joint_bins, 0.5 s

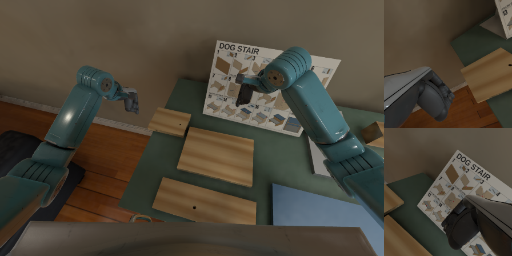R joints 45 28 -34 110 32 -98 54, 514 -159 957, -12 21 -97, 98 -14 -15, 0, tips 21 44 80, 17 48 124, 6 44 75. L joints 37 26 -22 95 30 -87 23, 538 235 877, -19 -7 -98, -98 4 19, 0, tips 21 -44 80, 17 -48 124, 6 -44 74. Torso joints 324. Base. Camera 133 1 1367, 56 1 -83, 2 -100 0

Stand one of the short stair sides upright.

133 77 110 66 104 153 150 0 128 128 128 128 128 128 128 128 128 165 106 129 54 157 141 93 0 128 128 128 128 128 128 128 128 128 128 128 128 128
